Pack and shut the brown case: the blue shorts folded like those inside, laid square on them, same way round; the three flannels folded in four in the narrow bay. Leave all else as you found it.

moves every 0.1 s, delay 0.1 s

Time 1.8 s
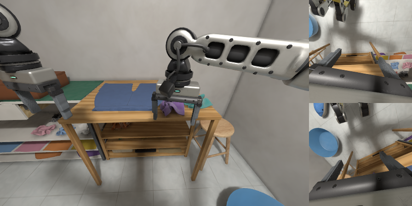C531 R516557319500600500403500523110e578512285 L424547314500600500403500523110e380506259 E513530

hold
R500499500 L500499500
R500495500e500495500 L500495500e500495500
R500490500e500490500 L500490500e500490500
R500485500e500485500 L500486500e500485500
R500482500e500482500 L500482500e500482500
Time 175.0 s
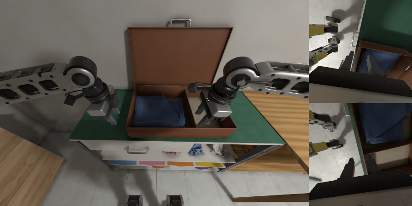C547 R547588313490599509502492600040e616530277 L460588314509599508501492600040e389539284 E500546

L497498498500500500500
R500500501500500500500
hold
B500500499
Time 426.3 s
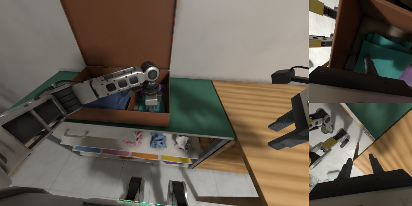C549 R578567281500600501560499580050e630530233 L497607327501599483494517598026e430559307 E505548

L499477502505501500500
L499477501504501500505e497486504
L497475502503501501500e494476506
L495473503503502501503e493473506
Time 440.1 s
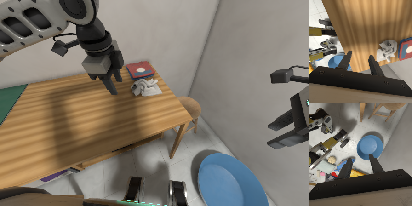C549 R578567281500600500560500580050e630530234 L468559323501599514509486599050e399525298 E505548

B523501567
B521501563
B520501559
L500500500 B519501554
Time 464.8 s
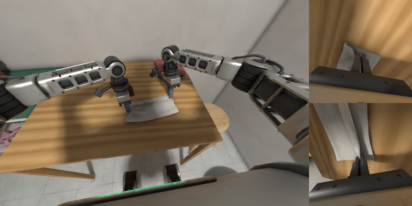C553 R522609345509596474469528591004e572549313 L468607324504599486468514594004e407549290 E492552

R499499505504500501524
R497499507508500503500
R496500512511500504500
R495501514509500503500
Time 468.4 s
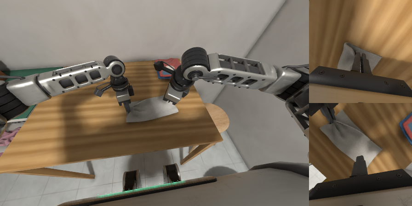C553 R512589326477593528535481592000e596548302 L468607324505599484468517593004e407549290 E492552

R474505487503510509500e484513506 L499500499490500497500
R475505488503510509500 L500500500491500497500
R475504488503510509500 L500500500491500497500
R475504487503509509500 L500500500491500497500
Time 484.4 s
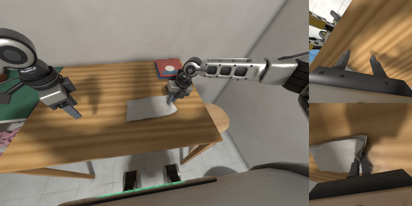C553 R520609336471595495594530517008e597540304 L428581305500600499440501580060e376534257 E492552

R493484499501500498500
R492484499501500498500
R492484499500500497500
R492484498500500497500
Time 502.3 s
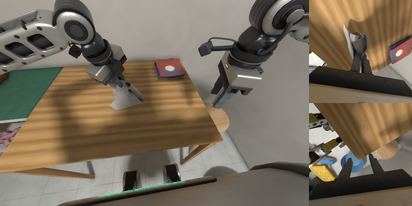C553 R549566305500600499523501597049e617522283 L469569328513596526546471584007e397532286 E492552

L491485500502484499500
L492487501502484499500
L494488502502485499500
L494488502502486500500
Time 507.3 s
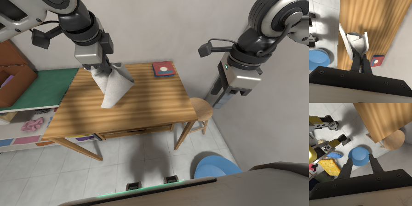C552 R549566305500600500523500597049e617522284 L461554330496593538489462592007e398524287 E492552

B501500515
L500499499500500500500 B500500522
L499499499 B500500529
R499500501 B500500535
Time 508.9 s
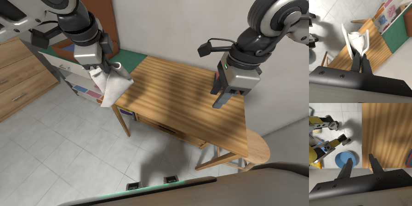C553 R549567305500600499523501597049e615522287 L461554329495593537489462592007e396524282 E492552

B500500582
B500500582
B500500581
B500500579
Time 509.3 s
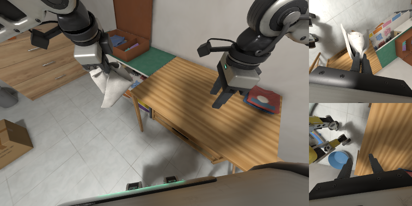C553 R549567305500600499523501597049e617522283 L461554329496593537489462592007e398524286 E492552

B500500577
B500500575
B500500572
B500500568
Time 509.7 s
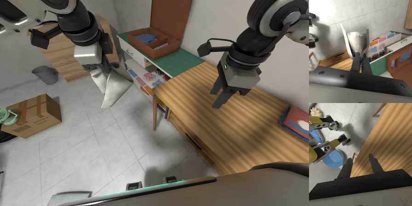C553 R549567305500600499523501597049e615522287 L461554329496593537489462592007e396524283 E492552

B500500564
R501500500 B500500559
B500500554
B500500549
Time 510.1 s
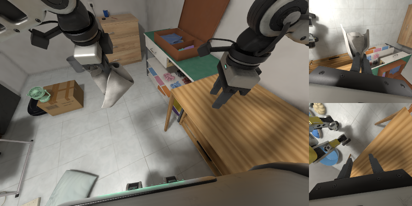C553 R549567305500600499523501597049e617522283 L461554329496593537489462592007e398524286 E492552

B500500543
B500500536
L501500501 B500500530
B500500524
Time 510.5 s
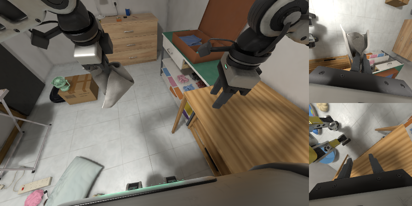C553 R549567305500600499523501597049e617522283 L461554329496593537489462592007e398524286 E492552

B500500517
R501500499 L501500500500500500500 B500500509
B501500503
B504500500
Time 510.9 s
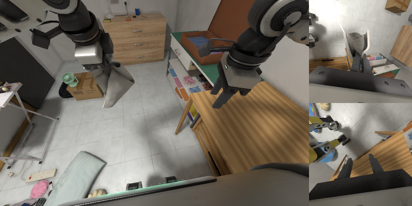C553 R549567305500600499523501597049e617522283 L461554330496593537489462592007e398524286 E492552

B510500500
B517500500
B524500500
B530500500
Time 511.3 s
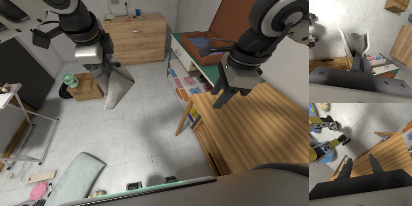C552 R549566305500600500523500597049e617522285 L461554330495593537489462592007e398524288 E492552

R500500501 B536500500
B541500500
B546500500
B551500500
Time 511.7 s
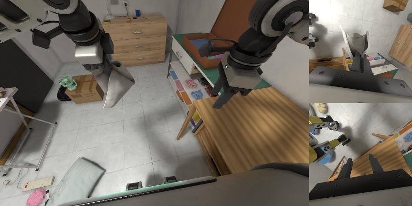C552 R549566305500600500523500597049e617522286 L461554330495593537489462592007e398524289 E492552

B555500500
B559500500
B562500500
B565500500
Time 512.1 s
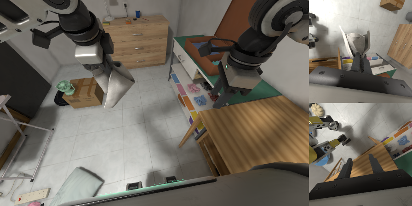C553 R549566305500600500523500597049e616522287 L461554330495593537489462592007e398524289 E492552

B567500500
B569500500
B570500500
B571500500
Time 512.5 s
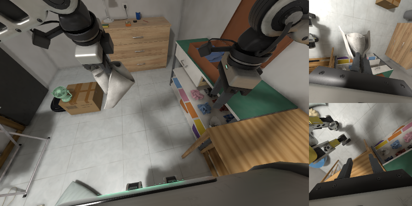C553 R549566305500600499523501597049e617522283 L461554330495593537489462592007e398524286 E492552

B571500500
B570500500
B569500500
B567500500
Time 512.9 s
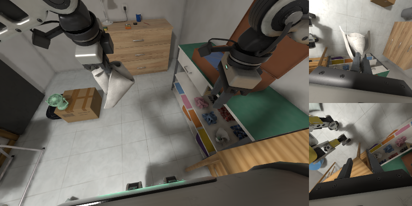C553 R549566305500600499523501597049e616522287 L461554330496593537489462592007e398524290 E492552

B565500500
B562500500
B558500500
B554500500
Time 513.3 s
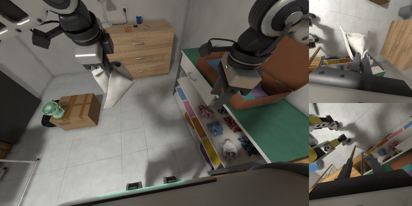C553 R549566305500600499523501597049e617522283 L461555330496593537489463592007e398524286 E492552

L500499499 B550500500
B545500500
B540500500
B534500500
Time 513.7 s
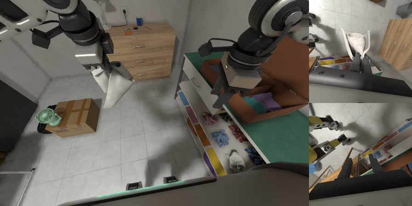C553 R549567305500600499523501597049e617522283 L461554329496593537489463592007e398524286 E492552

B528500500
B522500500
B516500500
B510500500
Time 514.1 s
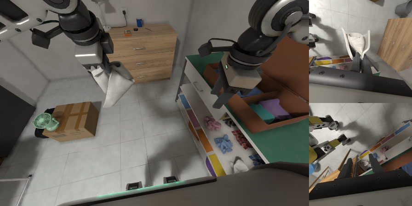C553 R549567305500600499523501597049e617522283 L461554329496593537489463592007e398524286 E492552

hold
B502500496
B504500489
B508500482
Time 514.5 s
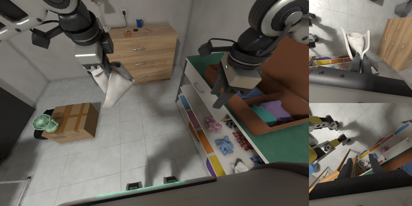C553 R549566305500600499523501597049e617522283 L461554330496593537489462592007e398524286 E492552

B511500476
B514500469
B516500462
L501500501 B518499456
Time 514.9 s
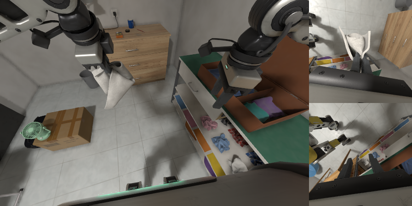C553 R549566305500600500523500597049e617522283 L461554330496593537489462592007e398524286 E492552

R501500500 B521499451
B523499445
L500500500500501500500 B525499440
B527498436
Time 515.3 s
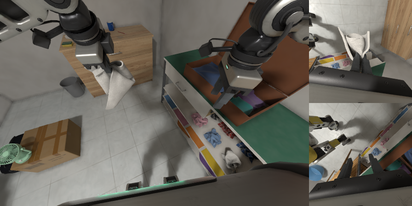C553 R549566305500600499523501597049e617522283 L461554330496593537488462592007e398524286 E492552

L501500500 B529498432
B530498428
B532498424
B533497422
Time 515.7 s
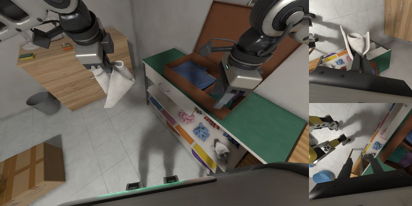C553 R549566305500600500523500597049e619522281 L461554330496593537489462592007e400524291 E492552

B533497420
R501501500 L501500500 B534497419
B534498418
B534498418
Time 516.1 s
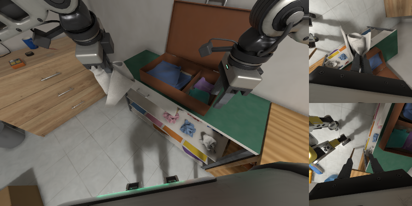C553 R549566305500600500523501597049e619522281 L461554330496593537489463592007e400524291 E492552

B534497418
B534497419
B533498421
B532498423
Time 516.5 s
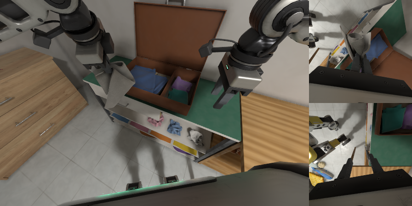C553 R549567305500600499523501597049e617522283 L461554330496593537489463592007e398524286 E492552

B531498426
B530498429
B528498433
B526498437
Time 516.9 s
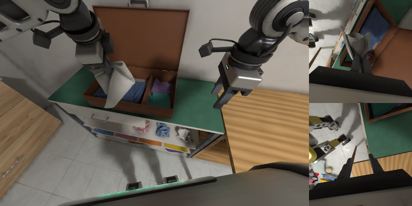C553 R549567305500600499523501597049e619522281 L461554330496593537489463592007e400524290 E492552

B524499442
B523499447
B520499453
L499500500 B517500459
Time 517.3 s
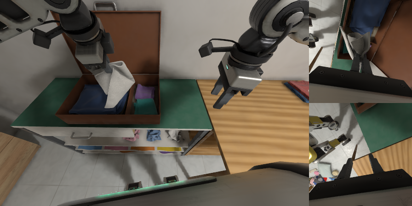C553 R549567305500600499523501597049e618522282 L461554330496593537489463592007e399524289 E492552

B515500465
R499499499 B512500471
B509500478
R500500500 B506500485
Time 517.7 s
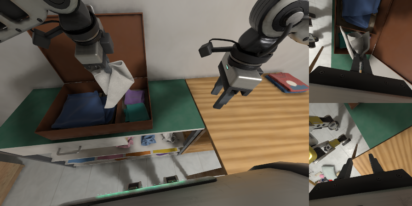C553 R549567305500600499523501597049e617522283 L461554330496593537489462592007e398524286 E492552

R499500500 L499499499 B504500491
hold
hold
L500500499
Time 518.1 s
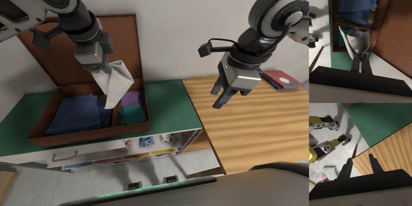C553 R549567305500600499523501597049e617522283 L461554330496593537489462592007e398524286 E492552

hold
hold
hold
hold
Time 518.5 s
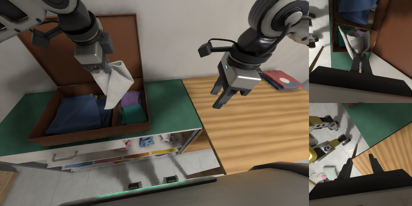C553 R549567305500600499523501597049e617522283 L461554329496593537489462592007e398524286 E492552

E508498
E527492
E547486
E553484
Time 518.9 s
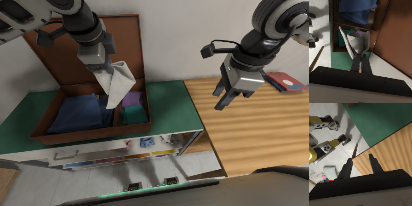C552 R552567303500600499526501596049e619522279 L464555331497593537492462592007e400524289 E494551

E538488
hold
hold
hold
